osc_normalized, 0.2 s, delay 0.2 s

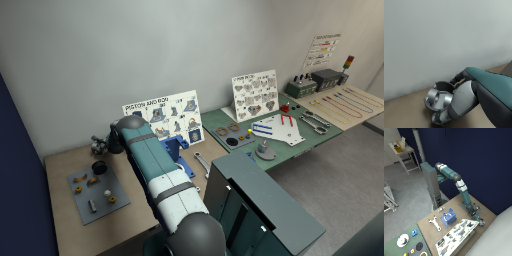R 96 -772 45, 50 -45 -74, -66 -75 1, 49, tips 15 2 125, 15 88 126, 6 45 63. Base. Camera 206 143 856, -46 -64 -61, -85 52 10

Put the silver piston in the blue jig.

[0.000, 0.003, -0.005, 0.000, 0.000, 0.000, -0.04, -0.010, -0.112, 0.002, -0.006, 0.115, 0.006, 0.000, 0.000, 0.000, 0.000, 0.000, 0.000]
